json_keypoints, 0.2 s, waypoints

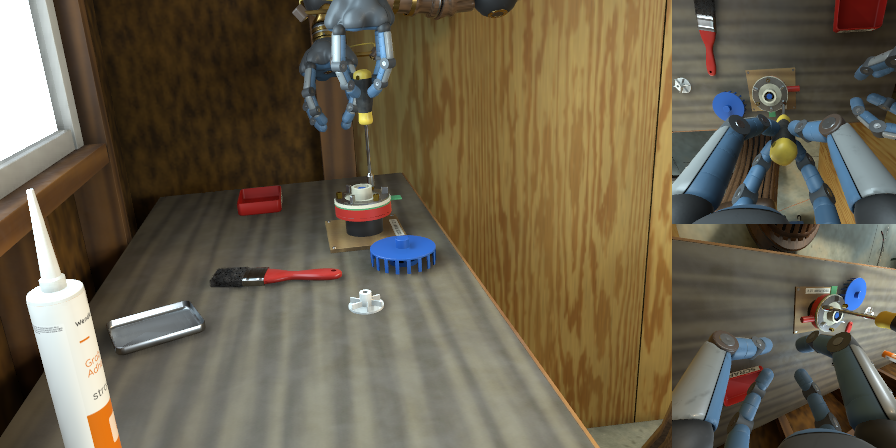R 633 -529 1142, 5 42 -91, 77 56 31, 53, tips 0 -36 178, 37 0 179, 0 36 179, -36 0 179. L 600 -352 1227, 2 -1 -100, 58 -81 2, 26, tips 0 22 178, 22 0 177, 0 -23 177, -21 0 177. Base. Camera 863 868 1383, -14 -94 -32, -98 18 -9
{"right": {"points": [626.5, -579.6, 1250.8, 604.4, -549.5, 1131.0, 660.6, -508.4, 1153.4], "thumb": [0.0, -36.3, 178.3], "index": [36.5, -0.4, 178.8], "middle": [0.1, 36.4, 178.6], "ring": [-36.3, -0.4, 179.0]}, "left": {"points": [597.8, -351.2, 1346.5, 613.5, -370.7, 1226.9, 586.8, -333.8, 1226.1], "thumb": [0.0, 21.8, 177.6], "index": [21.6, 0.2, 176.7], "middle": [0.1, -23.4, 177.4], "ring": [-21.3, 0.2, 176.6]}, "base": [0.0, 0.0, 0.000]}

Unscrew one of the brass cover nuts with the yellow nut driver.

{"right": {"points": [626.5, -579.3, 1250.9, 604.5, -549.3, 1131.1, 660.8, -508.1, 1153.4], "thumb": [0.0, -35.9, 178.2], "index": [36.5, -0.3, 178.9], "middle": [0.2, 36.3, 178.7], "ring": [-36.0, -0.4, 178.6]}, "left": {"points": [597.4, -350.8, 1344.4, 609.8, -364.6, 1224.8, 591.1, -340.1, 1224.0], "thumb": [0.0, -0.2, 163.6], "index": [-2.6, -0.7, 162.5], "middle": [1.8, 4.7, 161.2], "ring": [3.8, 2.1, 161.4]}, "base": [0.0, 0.1, 0.000]}
